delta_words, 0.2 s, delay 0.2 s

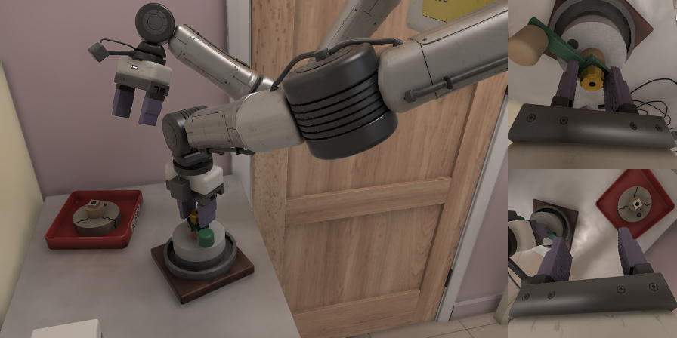R -231 328 765, -25 88 -39, -83 1 55, 62. L -106 479 649, 0 100 0, 83 0 -56, 36. Base. Camera 611, 0 51 86, 100 0 0

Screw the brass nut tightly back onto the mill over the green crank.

R right 0 L right 0 ccw 53 B500500500
